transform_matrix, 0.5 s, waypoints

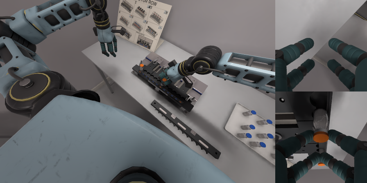R 420 65 138, 8 47 -88, -98 21 2, 15, tips 18 -16 130, 19 15 131, -19 4 127, -19 -7 127. L 387 369 195, 0 0 -100, -89 -46 0, 20, tips 19 18 131, 19 -18 131, -19 -18 131, -19 18 131. Base. Camera 106 34 550, 38 23 -90, 52 -86 0
right matrix: -0.196 -0.977 0.083 0.420 -0.859 0.212 0.467 0.065 -0.474 0.020 -0.881 0.138; gripper: 0.015; thumb: 0.018 -0.016 0.130; index: 0.019 0.015 0.131; middle: -0.019 0.004 0.127; ring: -0.019 -0.007 0.127
left matrix: 0.458 -0.889 0.002 0.387 -0.889 -0.458 -0.002 0.369 0.002 -0.001 -1.000 0.195; gripper: 0.020; thumb: 0.019 0.018 0.131; index: 0.019 -0.018 0.131; middle: -0.019 -0.018 0.131; ring: -0.019 0.018 0.131
base: 0.000 0.000 0.000

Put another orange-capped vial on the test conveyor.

right matrix: -0.195 -0.977 0.084 0.419 -0.859 0.211 0.467 0.065 -0.474 0.019 -0.880 0.125; gripper: 0.000; thumb: 0.018 -0.004 0.125; index: 0.019 -0.004 0.122; middle: -0.019 -0.005 0.123; ring: -0.019 0.002 0.123
left index: 0.019 -0.018 0.132
